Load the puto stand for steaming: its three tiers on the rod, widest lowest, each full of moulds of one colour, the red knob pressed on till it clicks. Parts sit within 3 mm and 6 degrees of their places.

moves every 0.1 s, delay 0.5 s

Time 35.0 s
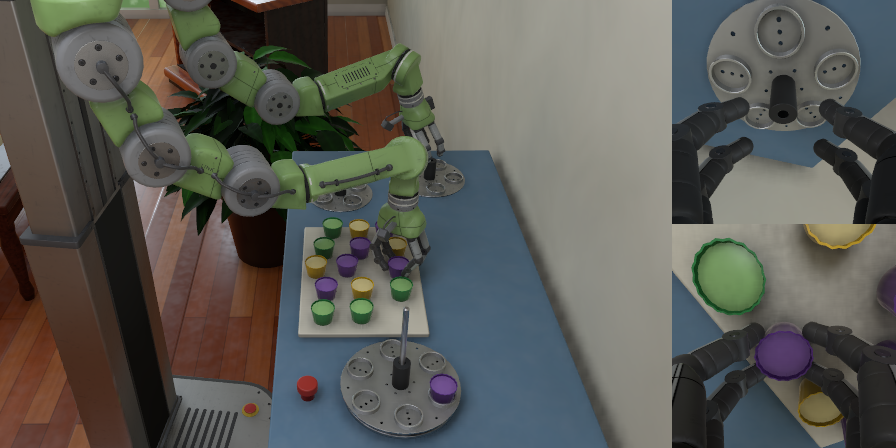C535 R531716526500600500413500550029t519477647i518522647m482523647r482478647e460647496 L556704626531594513462500593054t519535647i518465647m482466647r482534647e464652590

R502469489m500489497
R506468477i500490497m500488497
R511478463t499507498i500489496m500487496r500511496
R514492452t499509498i500487496m500486496r500512496
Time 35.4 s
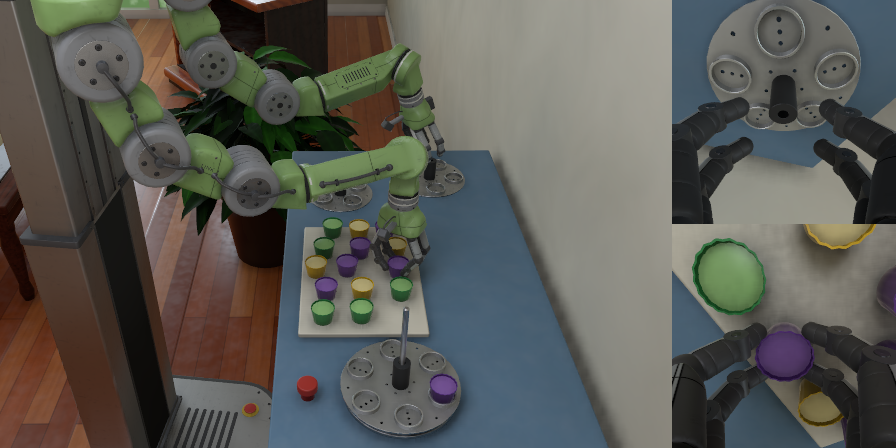C535 R531714526500600500413500550026t519480646i518521646m482522647r482480646e459647496 L556704626531594513462500593054t519535647i518465647m482466647r482534647e464652590

R516499448m500485495r500513495
R517499447499501500500t500509497r500513496
R516498447
R515499448
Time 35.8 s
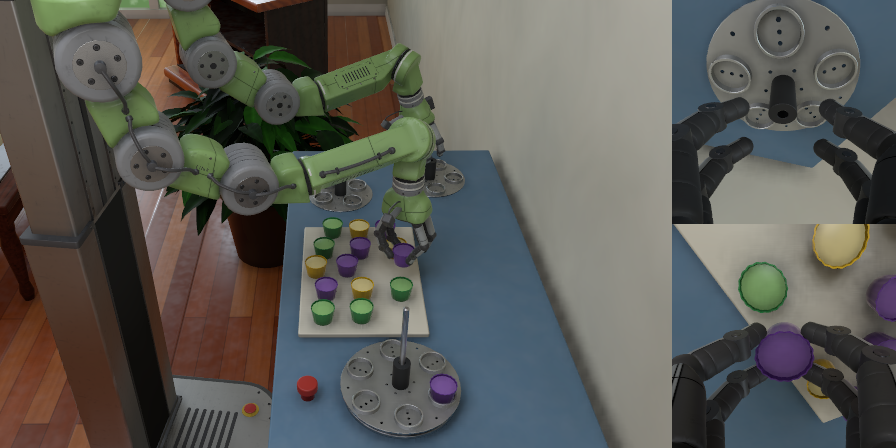C535 R533703519501600500413501550026t519479646i518521646m482521647r482480646e460645494 L556704626531594513462500593054t519535647i518465647m482466647r482534647e464652590

R516498448
R515498448
R514498447e517484478
R512498447
